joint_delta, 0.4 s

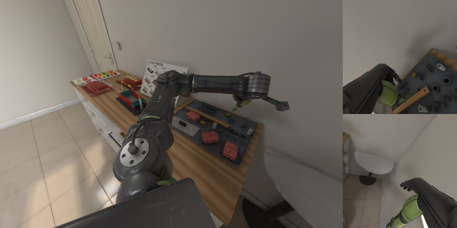R joints 155 72 -91 123 -68 107 -126, 281 -286 365, 0 0 -100, 100 0 0, 96, tips 15 -12 123, 21 106 124, 4 106 125, -13 107 122, -28 104 102. L joints 105 66 -94 110 47 -96 63, 507 422 187, 2 37 -93, -85 -48 -21, 14, tips 15 -27 124, 15 -67 125, 6 -43 74, -10 -40 66, -22 -39 60. Torso joints 394. Base. Head 71 37. Camera 49 82 497, 26 75 -61, 94 -33 0

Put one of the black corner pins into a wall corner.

R500501500501500500500500t500500500 L618496329500588537647499t501501501i500500500m500499500r500500500l500500500
